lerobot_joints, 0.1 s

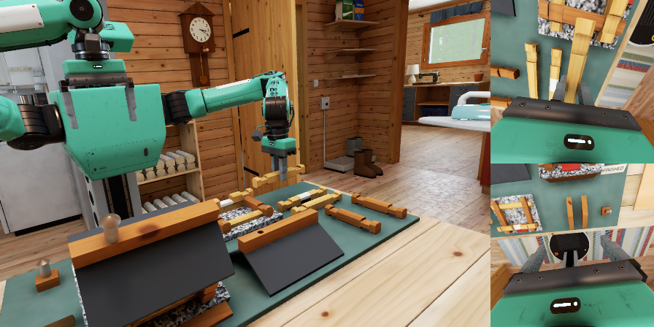R joints 122 36 -92 107 -61 98 -107, 485 -125 1102, 0 0 -100, 0 -100 0, 110. L joints 108 59 -113 108 96 -80 -48, 550 333 867, 0 0 -100, -100 8 0, 23. Torso joints 514. Camera 1182 -294 1151, -76 60 -26, 63 77 -8
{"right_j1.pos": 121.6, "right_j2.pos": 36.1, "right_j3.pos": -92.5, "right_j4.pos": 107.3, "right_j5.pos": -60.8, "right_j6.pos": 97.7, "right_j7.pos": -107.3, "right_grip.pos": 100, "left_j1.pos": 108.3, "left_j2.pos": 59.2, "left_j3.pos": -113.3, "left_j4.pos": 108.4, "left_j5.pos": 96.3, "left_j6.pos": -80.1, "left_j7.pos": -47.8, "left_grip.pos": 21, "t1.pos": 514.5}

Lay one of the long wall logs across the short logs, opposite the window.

{"right_j1.pos": 121.6, "right_j2.pos": 36.1, "right_j3.pos": -92.5, "right_j4.pos": 107.4, "right_j5.pos": -60.8, "right_j6.pos": 97.6, "right_j7.pos": -107.3, "right_grip.pos": 100, "left_j1.pos": 108.1, "left_j2.pos": 52.9, "left_j3.pos": -111.8, "left_j4.pos": 107.8, "left_j5.pos": 98.2, "left_j6.pos": -80.0, "left_j7.pos": -42.5, "left_grip.pos": 0, "t1.pos": 515.0}
